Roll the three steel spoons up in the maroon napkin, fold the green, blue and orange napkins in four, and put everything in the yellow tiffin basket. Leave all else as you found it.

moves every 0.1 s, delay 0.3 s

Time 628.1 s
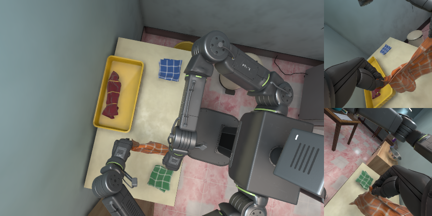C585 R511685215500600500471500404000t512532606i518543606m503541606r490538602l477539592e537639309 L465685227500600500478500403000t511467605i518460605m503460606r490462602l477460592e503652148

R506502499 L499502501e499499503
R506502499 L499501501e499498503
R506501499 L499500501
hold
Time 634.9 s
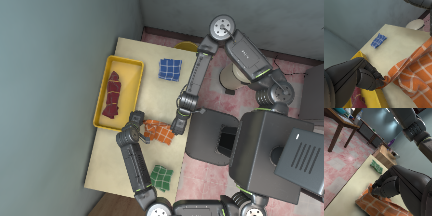C585 R519724242494598480472479406000t512532606i518543606m503541606r490538602l477539592e556664338 L472724255497599489478489403000t511466605i518460605m503460606r490462602l477460592e497665171

R506515518498500501500 L506515518496500501500
R506515518498500501500 L506515518496500502500e502503528
R506516518497500501500 L505514518496500502500
R506515517497500501500 L505514518496500502500
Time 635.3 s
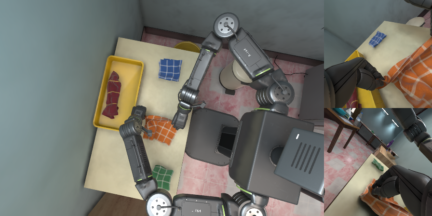C585 R521729247493597477472476407000t512532606i518543606m503541606r490538602l477539592e562668342 L474729260497599486478486403000t511466605i518460605m503460606r490462602l477460592e497668179

R506515518 L506514518496500501500
R506514518498500501500 L506514518496500501500
R507514518498500500500 L506514519496500501500
R507513519497500501500 L506513519496500502500
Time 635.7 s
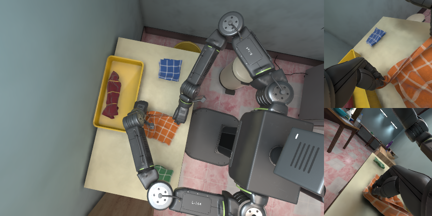C585 R522734254492596473472472408000t512532606i518543606m503541606r490538602l477539592e568672346 L475734267495598481478481404000t511466605i518460605m503460606r490462602l477460592e498669187

R507512519497500501500 L507512520495500502500
R506510518497500501500 L506509518495500502500
R506508516 L505507517496500502500
R504506513 L504505513497500501500
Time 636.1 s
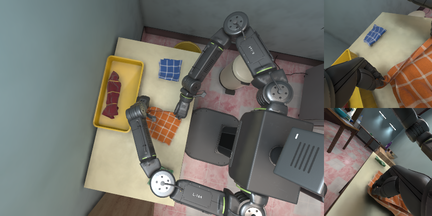C585 R524739260491595471473469409000t512532606i518543606m503541606r490538602l477539592e576677348 L477739273495597476478476405000t511466605i518460605m503460606r490462602l477460592e500671196

R503504509499500500500 L503504509498500501500
L503502505e505508512
R502501502
hold
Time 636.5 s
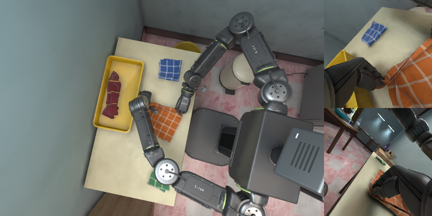C585 R526742266490594468473467410000t512532606i518543606m503541606r490538602l477539592e583680350 L478742279493595471479470407000t511466605i518460605m503460606r490462602l477460592e504674205

hold
hold
R501500499499500501500 L502499501
R502500500498500501500 L503499504499500500500
